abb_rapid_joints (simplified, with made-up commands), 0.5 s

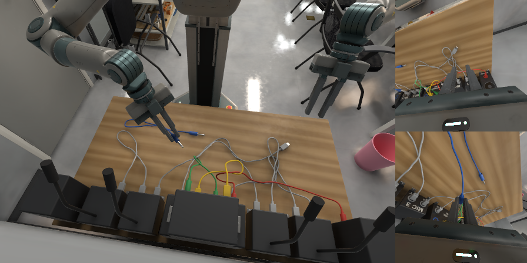R joints 67 34 -73 107 71 -71 27, 616 -43 128, 19 42 -89, -70 69 18, 13. L joints 78 84 -84 135 65 -67 45, 504 402 189, 45 -8 -89, 18 98 1, 30. Torso joints 761. Base. Camera 933 80 693, -52 -7 -85, -13 99 0
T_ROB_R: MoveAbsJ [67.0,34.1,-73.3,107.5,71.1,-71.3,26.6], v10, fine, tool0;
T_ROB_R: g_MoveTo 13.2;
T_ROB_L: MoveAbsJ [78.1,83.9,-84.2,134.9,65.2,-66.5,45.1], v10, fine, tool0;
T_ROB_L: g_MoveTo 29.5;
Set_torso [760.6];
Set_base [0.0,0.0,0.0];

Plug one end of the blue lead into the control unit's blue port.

T_ROB_R: MoveAbsJ [65.2,26.7,-69.6,99.2,56.3,-73.3,60.8], v200, fine, tool0;
T_ROB_R: g_MoveTo 0.0;
Set_base [0.2,-0.1,0.0];
